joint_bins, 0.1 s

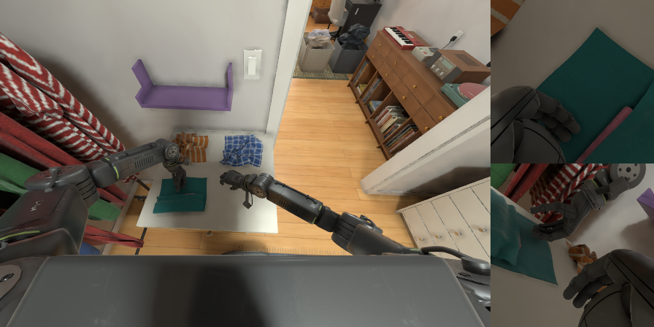R joints 22 20 -62 89 40 -26 -13, 434 88 887, 16 30 -94, 44 83 34, 30, tips 13 18 104, 18 61 105, 3 61 105, -11 61 103, -23 62 91. L joints 54 43 -87 70 77 -73 25, 432 302 867, -77 4 -64, -64 3 77, 37, tips 13 -14 105, 18 -64 105, 3 -64 105, -11 -63 103, -24 -66 92. Torso joints 888. Base. Head 0 57. Camera 132 17 1548, 53 -1 -85, 0 -100 1

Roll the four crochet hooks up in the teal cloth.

128 128 128 128 128 128 128 97 128 128 128 128 128 128 128 128 128 128 128 128 128 128 128 125 138 128 145 116 138 141 127 128 128 128 128 128 128 128 128 128 128 128 128 128 128 128 128 128 128 128 128 128
